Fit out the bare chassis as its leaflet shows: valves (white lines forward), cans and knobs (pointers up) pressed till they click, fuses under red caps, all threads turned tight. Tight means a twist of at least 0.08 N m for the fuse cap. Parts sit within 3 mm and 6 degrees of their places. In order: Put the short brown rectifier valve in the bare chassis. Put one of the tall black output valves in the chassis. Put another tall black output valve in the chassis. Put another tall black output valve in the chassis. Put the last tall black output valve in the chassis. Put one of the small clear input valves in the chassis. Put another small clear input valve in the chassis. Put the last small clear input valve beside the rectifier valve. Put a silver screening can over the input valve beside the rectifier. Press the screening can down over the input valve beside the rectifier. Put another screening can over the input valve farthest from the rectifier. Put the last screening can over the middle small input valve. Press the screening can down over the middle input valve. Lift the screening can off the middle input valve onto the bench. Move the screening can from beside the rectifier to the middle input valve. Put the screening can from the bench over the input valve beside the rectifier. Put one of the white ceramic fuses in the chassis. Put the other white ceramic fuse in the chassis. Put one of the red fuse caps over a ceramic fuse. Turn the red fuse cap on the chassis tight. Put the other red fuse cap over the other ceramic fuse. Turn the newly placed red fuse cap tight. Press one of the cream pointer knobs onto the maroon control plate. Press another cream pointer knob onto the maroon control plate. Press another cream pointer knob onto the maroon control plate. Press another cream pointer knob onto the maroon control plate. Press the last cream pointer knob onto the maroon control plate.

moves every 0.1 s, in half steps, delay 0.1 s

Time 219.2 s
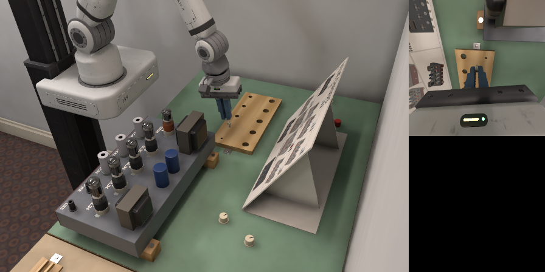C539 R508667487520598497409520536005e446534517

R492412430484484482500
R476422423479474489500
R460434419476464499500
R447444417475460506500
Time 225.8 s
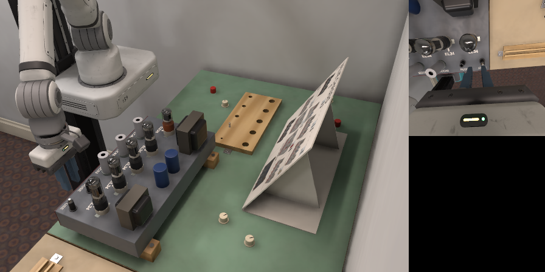C539 R417654413500600500457500410020e409539486

R565448575
R570458579
R573468582
R576476582
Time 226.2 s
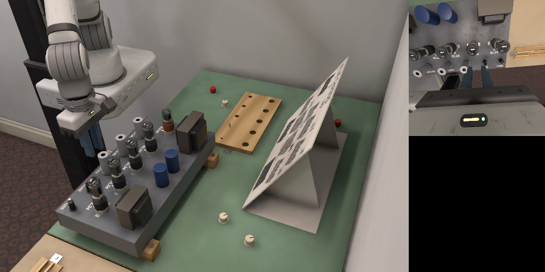C539 R431645430500600500457500410020e414531502

R577482584
R579488583
R581494582
R580498580
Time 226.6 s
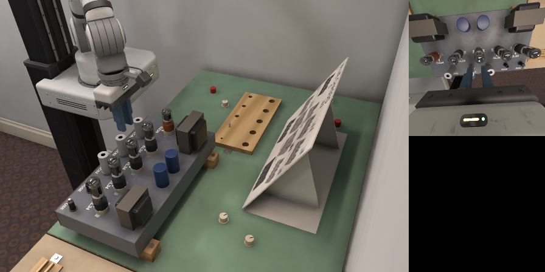C539 R448642447500600499457499410020e417527513

R580502580
R582508581
R582514581
R581518579
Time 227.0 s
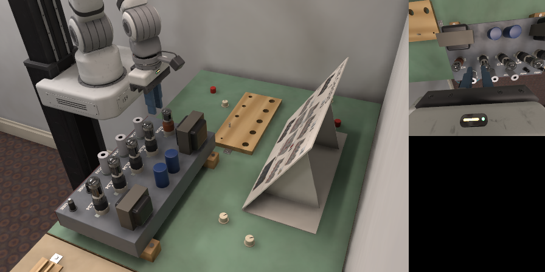C539 R464643464500600499457499410020e421525520

R580524577
R582528576
R583534574
R582540572
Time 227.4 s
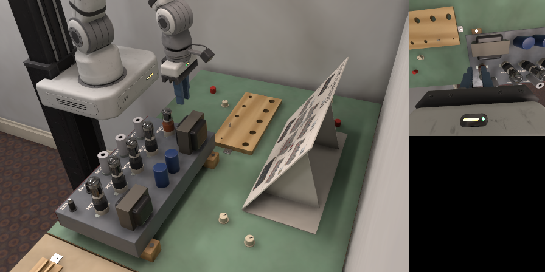C539 R481649480500600499457499410020e429527522

R579546571
R578552570
R575560565
R572570559
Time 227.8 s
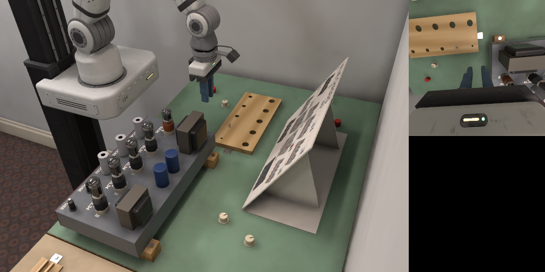C539 R497659495500600499457499410020e442531522

R563580553
R556588545
R539586533
R523576519
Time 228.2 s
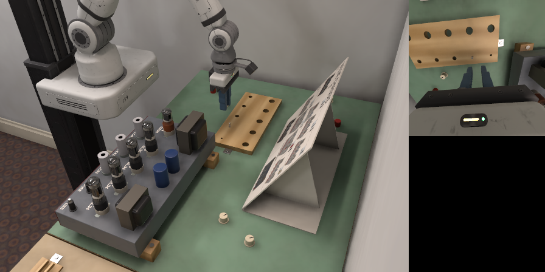C539 R508676504500600500457499410020e460541522

R509554506
R503532501
hold
R500504500
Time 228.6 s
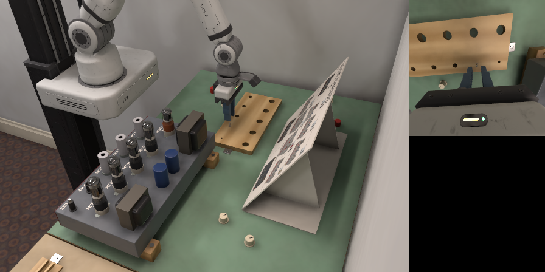C539 R509684505500600500457500410020e465546520

hold
hold
hold
R500516500
R500530500
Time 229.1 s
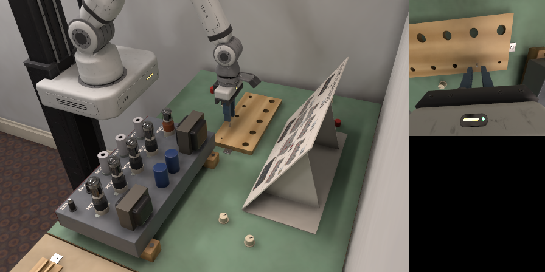C539 R509685505500600500457500410020e466546520

R500534500
R500526500
R500514500
hold
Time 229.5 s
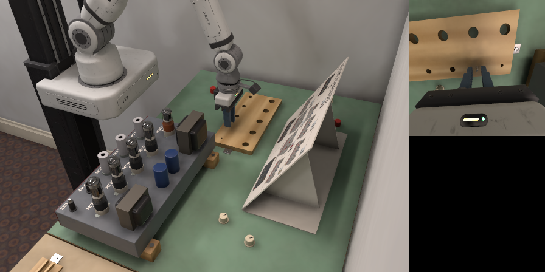C539 R509691505500600500457500410020e470550519

hold
R499500498500500500480
hold
R500500500
